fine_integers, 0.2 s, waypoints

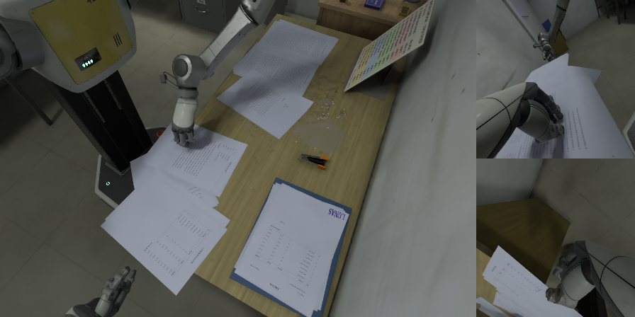R 527 -392 1, -13 99 0, 1 0 -100, 14, tips 15 29 134, 16 73 136, 7 47 80, -11 43 71. L 372 15 18, 3 -5 -100, -46 89 -5, 8, tips 17 -38 135, 26 -63 135, 7 -63 135, -11 -44 71. Base. Camera 829 -322 761, -30 43 -85, 82 57 0
52706,-39161,79,-15641,-1027,944,1443,1504,2917,13411,1603,7271,13584,693,4689,8048,-1059,4334,7125,37172,1501,1760,-7328,30371,-798,817,1650,-3839,13455,2583,-6278,13539,671,-6273,13529,-1061,-4370,7100,0,0,0

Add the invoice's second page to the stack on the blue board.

52206,-38316,37,-15689,-548,602,1471,1560,2996,13360,1560,7302,13520,684,4695,8062,-1061,4333,7133,37205,1556,1529,-7352,30381,-822,1112,1555,-3551,13526,2501,-6236,13577,669,-6223,13527,-1059,-4369,7063,8,13,-1
